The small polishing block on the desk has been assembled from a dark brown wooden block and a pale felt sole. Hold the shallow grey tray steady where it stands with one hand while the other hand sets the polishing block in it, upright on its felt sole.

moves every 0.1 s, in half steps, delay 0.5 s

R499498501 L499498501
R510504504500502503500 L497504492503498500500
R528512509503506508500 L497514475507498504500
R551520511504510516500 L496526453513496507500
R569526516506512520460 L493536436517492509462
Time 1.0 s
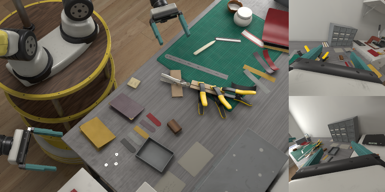C559 R423760350598517495493506400110e355666386 L528755469534524409407500464110e474656530

R582534520507514524460 L493542425520492511500
R589538522507516527460 L492546418524492513500
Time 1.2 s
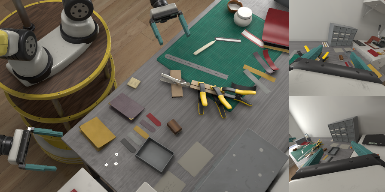C559 R423760350598518494493506400110e355666386 L528755469535525410407500464110e474656530

R590542523507518530460 L492550418524490513500
R589544522507518530460 L492552418524490513500
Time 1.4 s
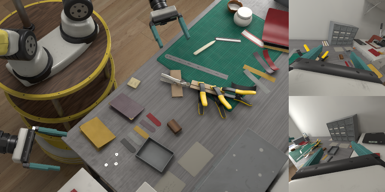C559 R427762351597522492490507401110e357665387 L528757465535528411407499463110e474656528

R589546522507518530470 L492554418524490513500
R588548520507518530500 L490556419524490513500
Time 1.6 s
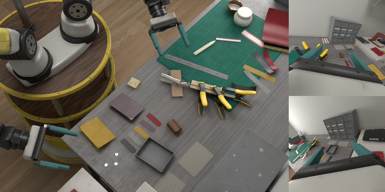C559 R436765353595530488485509402110e361663389 L527762457537536414408498460110e474655525

R586550519508518528500 L493558422524490513500
R583554519508518528500 L495560424525490511500
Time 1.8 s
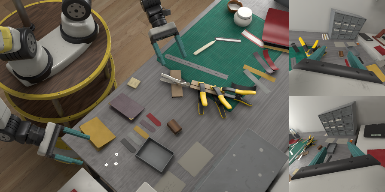C559 R446770355590540483478509403071e367661391 L527767447537545419410498457076e475654520

R575552516507516527500 L493558434523492511500
R561546513506514523500 L495550446518492510500e499520408
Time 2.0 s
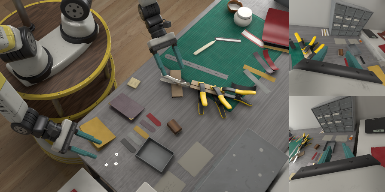C559 R456775357584550478470509405034e374659392 L526774438537554424411497454072e477655514

R549542510504512518500e606516541 L499544456517492509500e489518407
R547546507504512518500e620522561 L500546458516494507500e483524404
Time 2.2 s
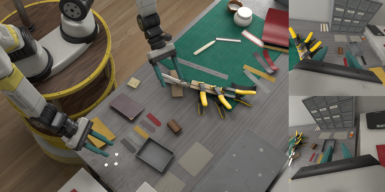C559 R466781359576560475463508407034e383659393 L525780429537562431413497451072e479656506

R549552504504512521500e621532565 L502554459517492509500e482532400
R542548503503512520500e602536554 L500552463516494507500e485534411
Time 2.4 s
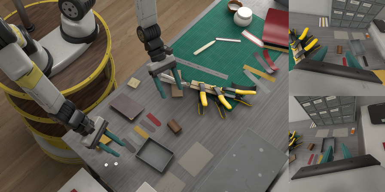C559 R476787362568568473457507410034e394660395 L525787420536570438415497448072e481658496

R528538500501510513500e572534538 L500540475513496504500e488530433
R514524500500506508500 L500524489508496503500e493520459
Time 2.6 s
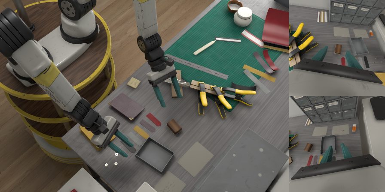C559 R482793363561574471452506412034e404662397 L524793415535575444416498445072e482661487

hold
R500500500
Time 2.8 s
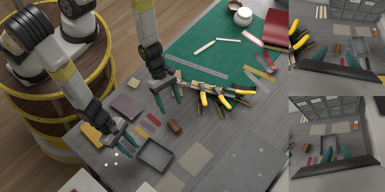C559 R487798364554579471448504415034e416664403 L525798410533579449418498443072e480663476

hold
hold
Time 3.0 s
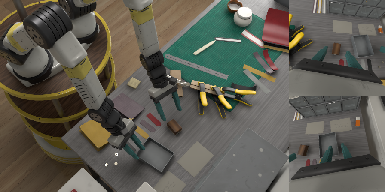C559 R492804364548583470445501417034e427667409 L525804406532583454419499442072e478667467

hold
hold
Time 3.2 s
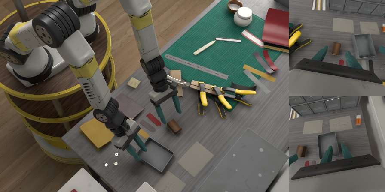C559 R493806364545584469443500418034e432670412 L525806405532585457420500440072e477669462

R496498501 L497498500
hold
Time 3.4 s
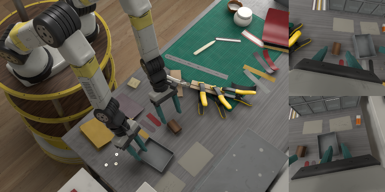C559 R493806364545584469443500418034e433670413 L525806405532585457420500440072e477669462

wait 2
R503514497 L501514499
R506532494e530530496 L504532493e507530467
R510544493e541542499 L507544490e506540455
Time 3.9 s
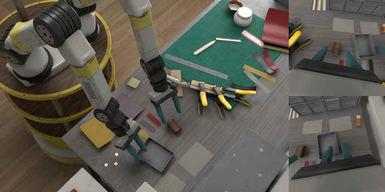C559 R493806364545584469443500418034e433670413 L525806405532585457420500440072e477669462

R510548493e544546499 L507548490e507544453
R509542494e540544500 L506544492e504542456
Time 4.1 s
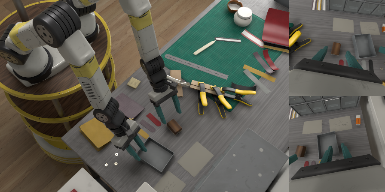C559 R493806364545584469443500418034e433670413 L525806405532585457420500440072e477669462

R507534496e534538506 L501534493e500536463
R503524497e525528506 L503522497e499526473
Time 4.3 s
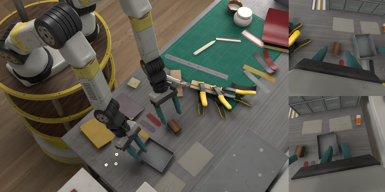C559 R493808363545584469443500418034e434671412 L525809405532585457420500440072e478670461

R501514499e517520503 L503514497e497520480
R500506500e508512500
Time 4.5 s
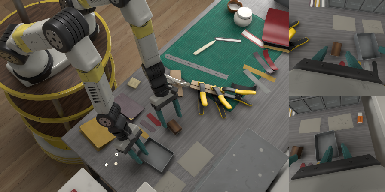C559 R494813362545584469443500418034e438675412 L526814404532585457420500440072e478674456

Re504506499
R499498501
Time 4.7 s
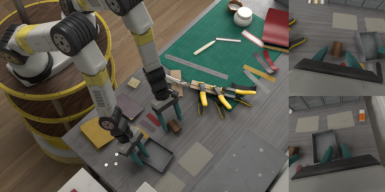C559 R495817362545584469443500418034e442680412 L527818403532585457420500440072e479678451

R499498501500500500466 L499500501500500500460
L499500501500500500460
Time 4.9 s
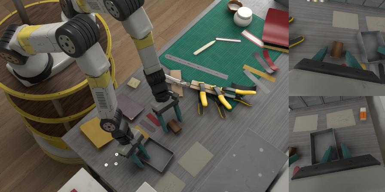C559 R496821361545584469443500418034e445683413 L528821402532585457420500440072e478681448

L497498500500500500460
L497498500500500500460
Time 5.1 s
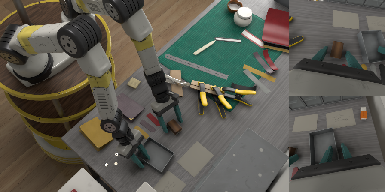C559 R496821361545584469443500418034e446684414 L528822402532585457420500440072e478682447

L499498501500500500460
hold
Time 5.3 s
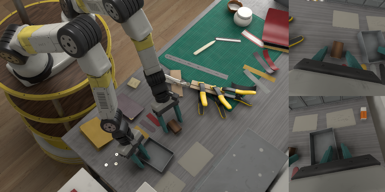C559 R496821361545584469443500418034e446684414 L528822402532585457420500440072e478682447

hold
hold
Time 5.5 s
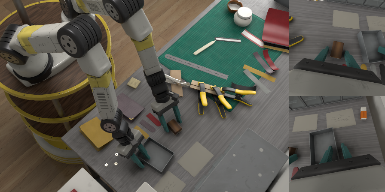C559 R496821361545584469443500418033e446684414 L528822402532585457420500440051e478682447

hold
hold
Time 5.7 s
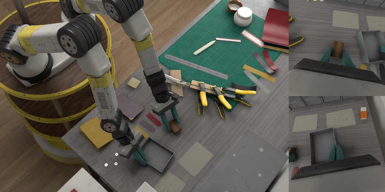C559 R496821361545584469443500418001e446684414 L527822402532585457420500440039e478682447

R499500501 L499490501
Re506508503 L497480500500502500500e493490504
L496470499500510500500e499482516
L493464496500520500500e515478538
L489462486500528500500e532478555
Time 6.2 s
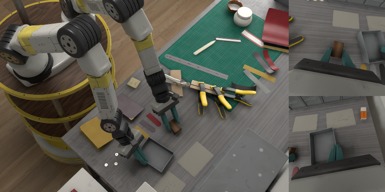C559 R496821361545584469443500418001e446684414 L528822402532585457420500440039e478682447

L483462474500534500500e542484565
L479466467500536500500e551494568
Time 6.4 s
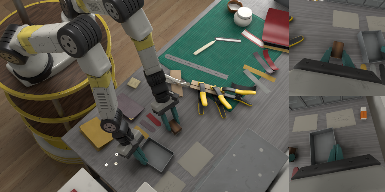C559 R496821361545584469443500418001e446684414 L528821402532585457420500440039e478681448

L478474463499534501500e563508572
L476482465499530501500e575524578
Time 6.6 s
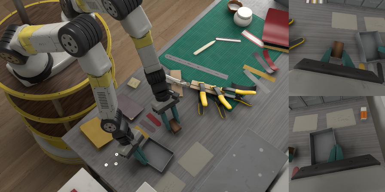C559 R496821361545584469443500418001e447684415 L527818402530585456418500443039e477679449

L477488466499528501500
L479492465500528500500
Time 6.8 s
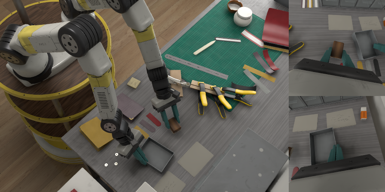C559 R496821361545584469443500418001e447684415 L526814400526585454413500452039e479676455

L479490462499530499500
L476490459497534500500
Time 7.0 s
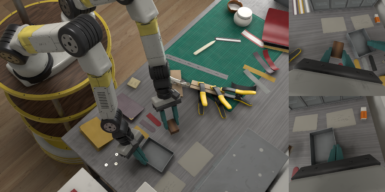C559 R496821361545584469443500418001e447684414 L524810397519585451407500464039e484674462

R499500499 L472492455496536501500
L470496453497536503500
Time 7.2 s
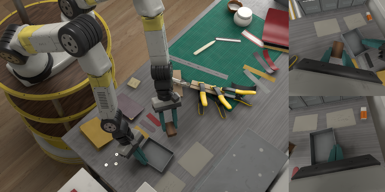C559 R496821361545584469443500418001e447684414 L522809392513585449403500475039e491676469

L472500455499534501500
L473504459500534500500
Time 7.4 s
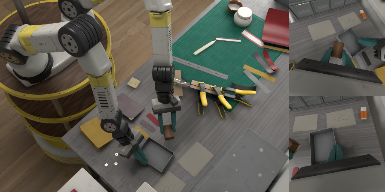C559 R496821361545584469443500418001e447684414 L520808388508585448401500486039e501682480

L473508465499530499500
L477510472497524500500
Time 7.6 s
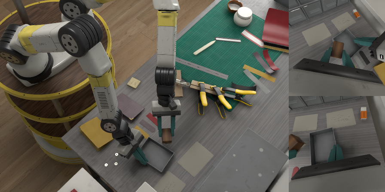C559 R496821361545584469443500418001e447684414 L518807384502585448400501498039e510692487

R499500501 L485508479499518501500
L490506487500512500500
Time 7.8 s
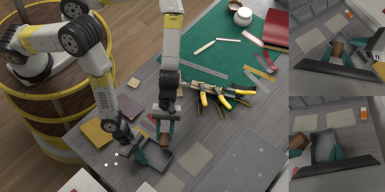C559 R496821361545584469443500418001e447684414 L515807379494585447401500512039e515703490

L494502494
hold
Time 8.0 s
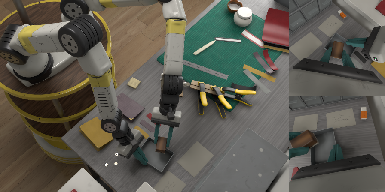C559 R496821361545584469443500418001e447684414 L512807374487585449403500525039e518711489

L499498501500500500500
hold
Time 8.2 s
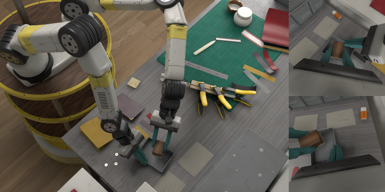C559 R496821361545584469443500418001e447684414 L510808371482584449406500534039e519717487

hold
L500512500
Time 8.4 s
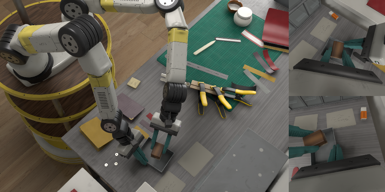C559 R496821361545584469443500418001e447684415 L509809370479584451408500539039e519720486

L503528500
L503538500
L500540500
L499532501
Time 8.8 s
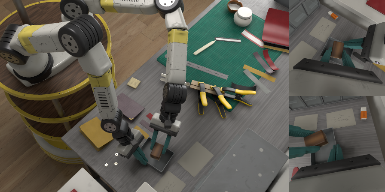C559 R496821361545584469443500418001e447684415 L509809369479584451408500539039e519720485

L499524501
L500516500
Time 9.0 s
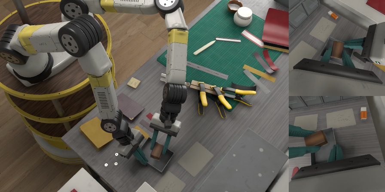C559 R496821361545584469443500418001e447684415 L509811369479584451408500539039e519721485

L497508500
L497502500
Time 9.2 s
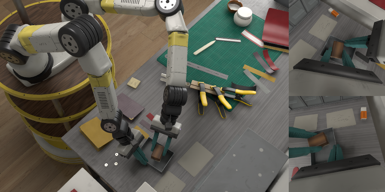C559 R496821361545584469443500418001e447684415 L510815369479584451408500539039e520724484

hold
hold
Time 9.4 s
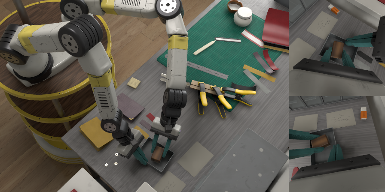C559 R496821361545584469443500418001e447684415 L510819369479584451408500539039e520726484

L499498501
hold
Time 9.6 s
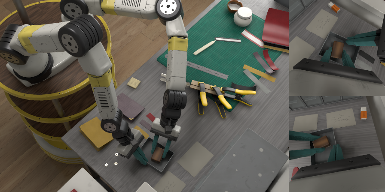C559 R496821361545584469443500418001e447684415 L510821369479584451408500539039e520728484

hold
hold
L497498500500500500513
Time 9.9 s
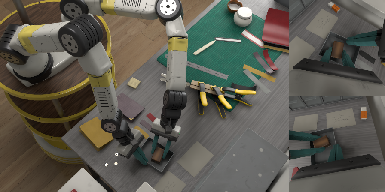C559 R496821361545584469443500418001e447684415 L510821369479584451408500539039e520728483

hold
hold
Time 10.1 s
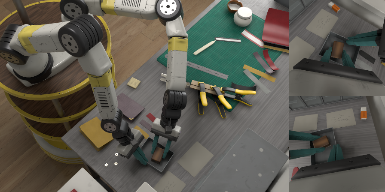C559 R496821361545584469443500418001e447684415 L510821369479584451408500539039e520728483

hold
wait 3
L499488504
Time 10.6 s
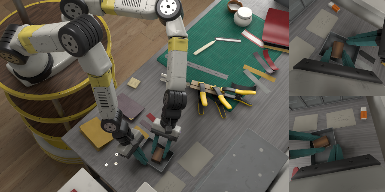C559 R496821361545584469443500418001e447684415 L510821369479584451408500539039e520728483

R497500500500500500523 L500470508
L503448520
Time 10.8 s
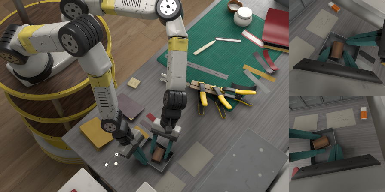C559 R496821361545584469443500418001e447684415 L510821369479584451408500539052e520728483

L506432531
L506424542
L505424557
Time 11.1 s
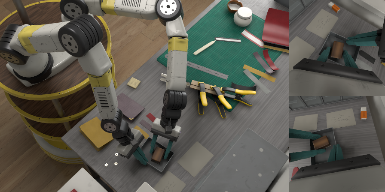C559 R496821361545584469443500418001e447684415 L510821369479584451408500539052e520728483

L505424565
L505428568500502500540
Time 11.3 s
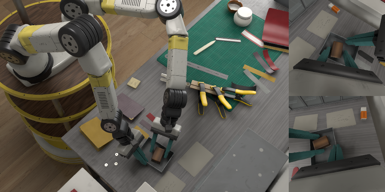C559 R496821361545584469443500418001e447684415 L510818370479584451408500539052e520726485

L504442558500502500540
L503458545501500501540
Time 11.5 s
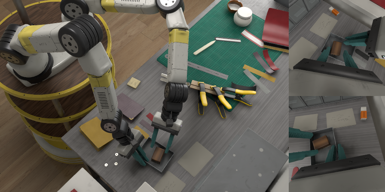C559 R496822361545584469443500418022e447684415 L511811373479584450408500539052e520721489

R496488501 L501476527501500501540
R493472504e493482513 L499490510500500500537
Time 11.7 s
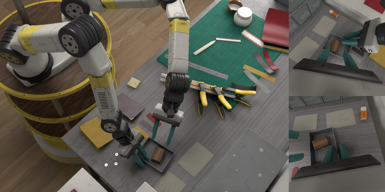C559 R496822361545584469443500418024e447684414 L512802379479584450408500539052e520715496

R486450508e484466524
R477434511500500500540e469450525
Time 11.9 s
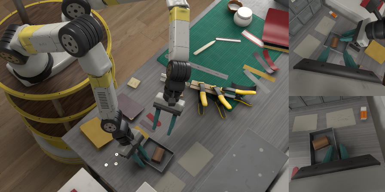C559 R496822361545584469443500418024e447684414 L513794387479584450408500539052e519709504

R467424510500500500540e450440515
R460424508500500500540
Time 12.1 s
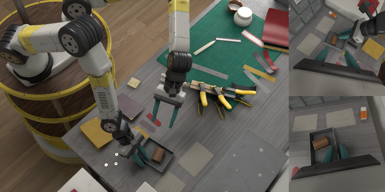C559 R496821361545584469443500418024e447684414 L513790392479584451408500539073e518706509

R455426511500500500540
R452426511501500501540
